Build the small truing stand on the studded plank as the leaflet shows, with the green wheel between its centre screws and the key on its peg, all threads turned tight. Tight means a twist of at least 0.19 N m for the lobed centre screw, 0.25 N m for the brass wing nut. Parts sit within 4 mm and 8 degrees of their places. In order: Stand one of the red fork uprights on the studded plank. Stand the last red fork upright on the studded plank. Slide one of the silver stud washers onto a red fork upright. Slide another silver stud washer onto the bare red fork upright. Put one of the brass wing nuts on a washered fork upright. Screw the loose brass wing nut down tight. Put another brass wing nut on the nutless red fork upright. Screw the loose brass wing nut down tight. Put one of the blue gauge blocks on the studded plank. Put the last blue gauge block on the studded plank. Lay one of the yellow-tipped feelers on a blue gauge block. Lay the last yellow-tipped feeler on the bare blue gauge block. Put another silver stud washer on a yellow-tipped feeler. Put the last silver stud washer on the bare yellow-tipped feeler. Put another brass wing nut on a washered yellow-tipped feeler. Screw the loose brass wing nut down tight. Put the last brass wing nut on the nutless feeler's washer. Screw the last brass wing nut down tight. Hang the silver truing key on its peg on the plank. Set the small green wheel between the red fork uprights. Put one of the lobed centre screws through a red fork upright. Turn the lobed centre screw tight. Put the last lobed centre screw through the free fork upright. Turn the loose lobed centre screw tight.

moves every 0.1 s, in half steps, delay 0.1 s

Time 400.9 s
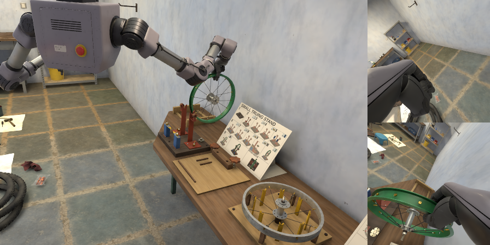C525 R555610656504600493466508594000t515538623i521556625m505550621r488543556l472540550e520583574 L316622673500600500518500402000t521456581i520453625m505456574r489460566l473462560e292605578

hold
R498496501t502507498m500499500
R497496499
R492496497
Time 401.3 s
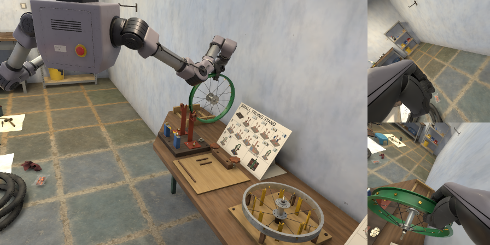C525 R554610656504600493466508594000t515538623i521556625m505550622r488543556l472540550e520584574 L316622673500600500518500402000t521456581i520453625m505456574r489460566l473462560e292605578

R488496492i500495499
R481498491t501506498
R474498487
R468498482
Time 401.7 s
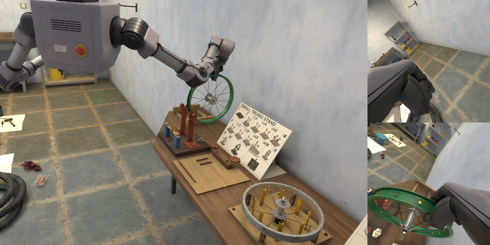C525 R550611654504600493466508594001t515538623i521557625m505550622r488543556l472540550e520586569 L316622673500600500518500402000t521456581i520453625m505456574r489460566l473462560e292605578

R459498477t500505498
R451502474
R445502472
R440504470t501507498
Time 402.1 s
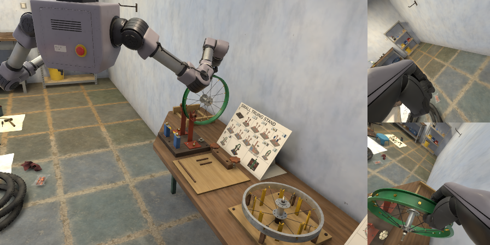C525 R542611649504600493466508594001t515537623i521557625m505550622r488543556l472540550e522587562 L316622673500600500518500402000t521456581i520453625m505456574r489460566l473462560e292605578

R438504471t502508498i500494498m500498499
R438506471
R442508469
R448510473
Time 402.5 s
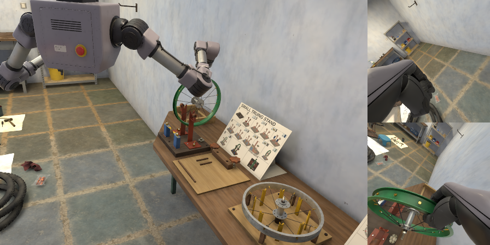C525 R529613643504600493466508594000t515538623i521556625m505550622r488543556l472540550e523588550 L316622673500600500518500402000t521456581i520453625m505456574r489460566l473462560e291605578

R454512477
R463512482
R471512485500502500500
R477512488
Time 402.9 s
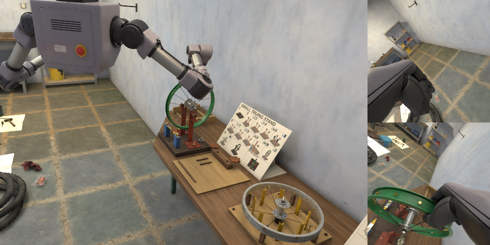C525 R520616638504600493467508594000t515538623i521556625m505550622r488543556l472540550e523588541 L316622673500600500518500402000t521456581i520453625m505456574r489460566l473462560e292605578

R481512493
R489510496
R495508498t500507498
R497504499
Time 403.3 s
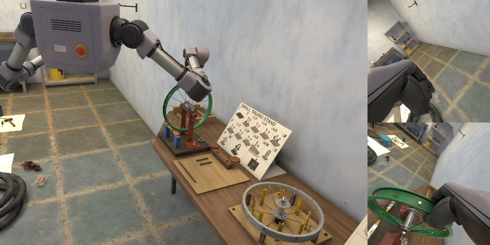C525 R517619637504600493467508594000t515537623i521556625m505549622r488543556l472540550e522590540 L316622673500600500518500402000t521456581i520453625m505456574r489460566l473462560e292605578

R498502501
R500500500
R500500500
hold
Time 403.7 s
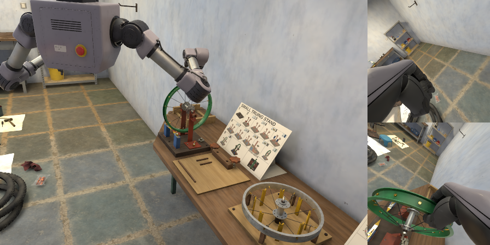C525 R517620637504600493467508594000t514537623i521556625m505550622r488543556l472540550e521591539 L316622673500600500518500402000t521456581i520453625m505456574r489460566l473462560e292605578

hold
R501496502
hold
hold
hold
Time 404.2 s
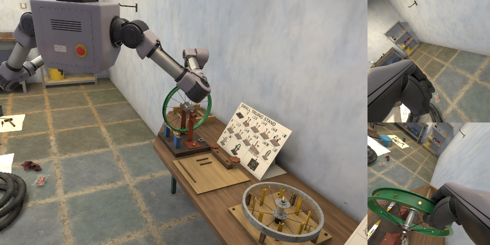C525 R517620637504600493467508594000t514537623i521556625m505550622r488543556l472540550e521591540 L316622673500600500518500402000t521456581i520453625m505456574r489460566l473462560e292605578

hold
hold
hold
R502498499
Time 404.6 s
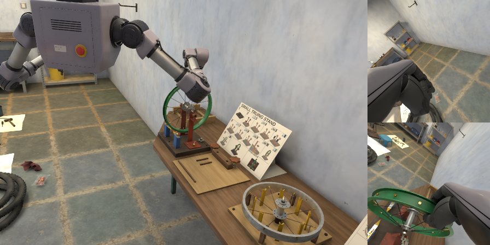C525 R517620637504600493467508594000t514537623i521556625m505550622r488543556l472540550e521591540 L316622673500600500518500402000t521456581i520453625m505456574r489460566l473462560e292605578

hold
hold
hold
Rt502506498i500495498
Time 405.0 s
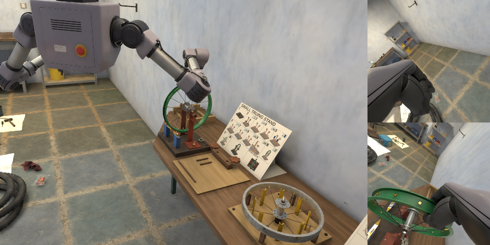C525 R517621637504600493467508594000t514537623i521556625m505550622r488543556l472540550e521591539 L316622673500600500518500402000t521456581i520453625m505456574r489460566l473462560e292605578

hold
hold
Rt501508498m500498499
Ri500495499
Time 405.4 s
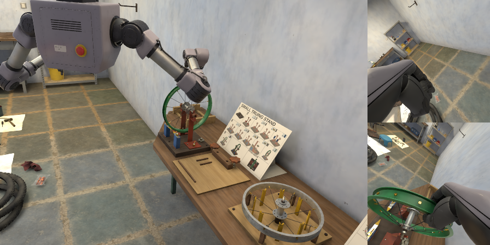C525 R517621637504600493467508594000t515537623i521556624m505549622r488543556l472540550e521591539 L316622673500600500518500402000t521456581i520453625m505456574r489460566l473462560e292605578

Rt501508498
Ri500494498
hold
Rt501507498
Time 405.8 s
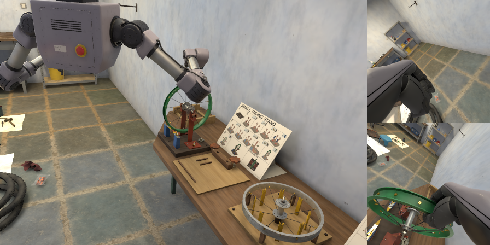C525 R517621637504600493467508594000t515538623i521556625m505549622r488543556l472540550e521591539 L316622673500600500518500402000t521456581i520453625m505456574r489460566l473462560e292605578

Ri500495498
Ri500495499
R502498499
hold
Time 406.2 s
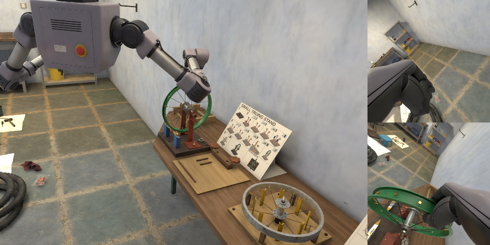C525 R517621637504600493467508594000t515538623i521556625m505549622r488543556l472540550e521591539 L316622673500600500518500402000t521456581i520453625m505456574r489460566l473462560e292605578

hold
Rt500506499m500499500
Rt500505499i500495498
Rm500500499
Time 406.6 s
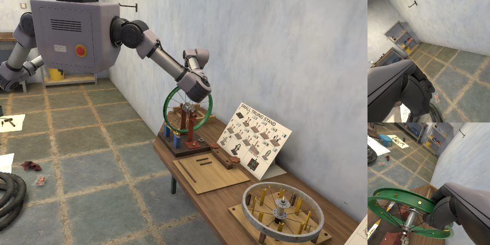C525 R517621636504600493467508594001t515537623i521557625m505549622r488543556l472540550e521591539 L316622673500600500518500402000t521456581i520453625m505456574r489460566l473462560e292605578

R500496500t501505499i500496499m500501500
Ri500497499
hold
Rt501504499l500500501
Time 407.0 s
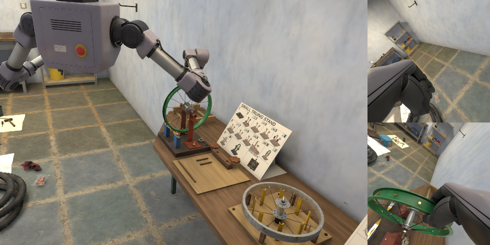C525 R517621636504600493467508594003t515536624i521557625m505551622r488543556l472540550e522590539 L316622673500600500518500402000t521456581i520453625m505456574r489460566l473462560e292605578

Ri500497499
hold
Ri500496499
hold
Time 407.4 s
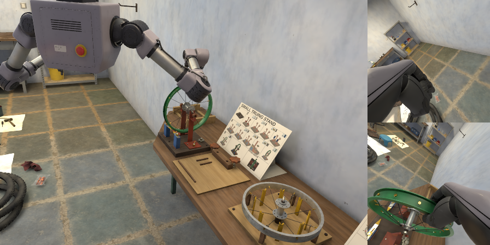C525 R517621636504600493467508594003t515536624i521558625m505551622r488543556l472540551e522590539 L316622673500600500518500402000t521456581i520453625m505456574r489460566l473462560e292605578

hold
hold
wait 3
R502498499
hold
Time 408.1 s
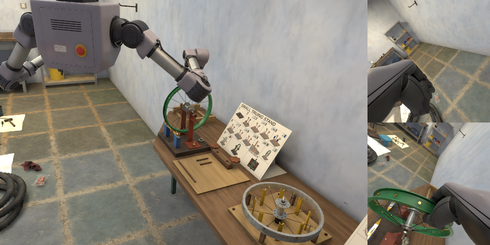C525 R517621636504600493467508594003t515536624i521558625m505551622r488543556l472540551e522590539 L316622673500600500518500402000t521456581i520453625m505456574r489460566l473462560e292605578

R502502499
R500504500
R500506500
R500504500
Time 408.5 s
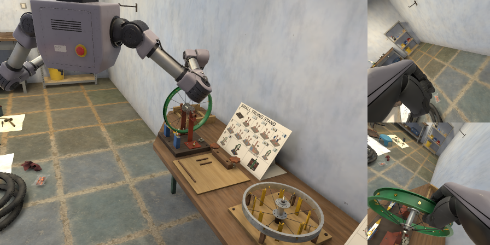C525 R517622636504600493467508594003t515536624i521558625m505551622r488543556l472540551e522590538 L316622673500600500518500402000t521456581i520453625m505456574r489460566l473462560e292605578

R500502500
hold
Rt500504499m500502502r500499501l500499501
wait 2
Rt501503499i500497499r500500501
Rm500501500
Rt500502499r500500502l500500501
R498498501
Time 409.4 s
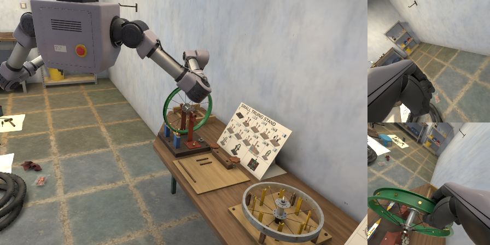C525 R517622636504600493467508594004t514536624i521557625m505554624r488542558l472539553e521591538 L316622673500600500518500402000t521456581i520453625m505456574r489460566l473462560e292605578

R500496500t501504499i500496499m500499500
R500496500t501507498i500495499m500498499r500501500l500500499
R500494500t502508498r500501498
Rt501507498i500494498l500501498
R501492502
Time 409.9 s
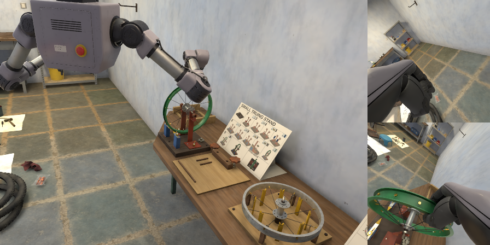C525 R517622636504600493467508594003t515537623i521558626m505552623r488543557l472539552e521590538 L316622673500600500518500402000t521456581i520453625m505456574r489460566l473462560e292605578

R501490502t501505499m500499500
hold
hold
R501494502i500496499
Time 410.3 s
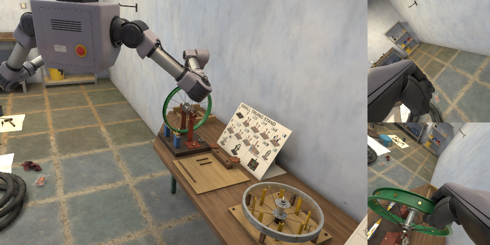C525 R517621636504600493467508594003t515537624i521557625m505552624r488543556l472540551e522590538 L316622673500600500518500402000t521456581i520453625m505456574r489460566l473462560e292605578

hold
Rt501505499
R500496500t501504499i500496499m500501500
Rt501503499r500500501l500499501
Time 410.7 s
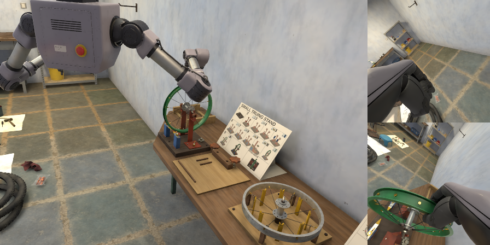C525 R517621636504600493467508594003t515536624i521558625m505552624r488543556l472540551e522590538 L316622673500600500518500402000t521456581i520453625m505456574r489460566l473462560e292605578

Ri500497499l500499502
Rt500503499m500501501r500499502
Rt500504499i500496499
Rt501506499i500495499m500499500
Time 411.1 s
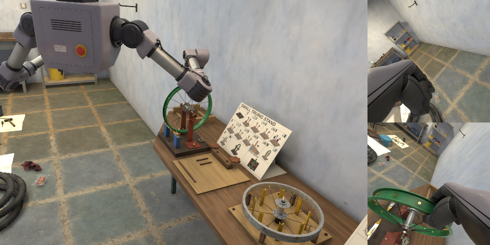C525 R517621636504600493467508594005t515536624i521558625m505554624r488542558l472539553e522590538 L316622673500600500518500402000t521456581i520453625m505456574r489460566l473462560e292605578

R501496502498500501500r500500499l500500499
Rt501505498m500499499
R499494503497500499500t501504499i500496499
Rt500502499m500501500r500500501l500500501
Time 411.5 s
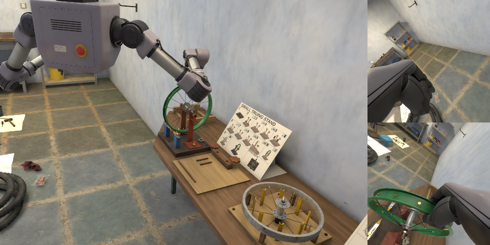C525 R517621636504600492467509594004t515536624i521558626m505553624r488542557l472539552e522590539 L316622673500600500518500402000t521456581i520453625m505456574r489460566l473462560e292605578

R499494503497500499500r500500502l500500502
R499494503497500499500t501504499
R499494503497500499500i500495498
R499496503497500497500t501506499m500499500
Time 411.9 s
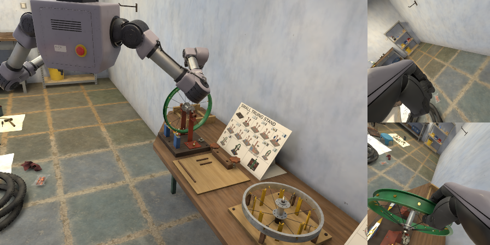C525 R517620636505599490467511594006t515535624i521558626m505554624r488542559l472539554e520592541 L316622673500600500518500402000t521456581i520453625m505456574r489460566l473462560e292605578

R501496502r500500499l500500499
Rt501507498i500495499r500500498l500500498
R501494502t501506498r500501498
R501494502498500501500t501505498i500496499
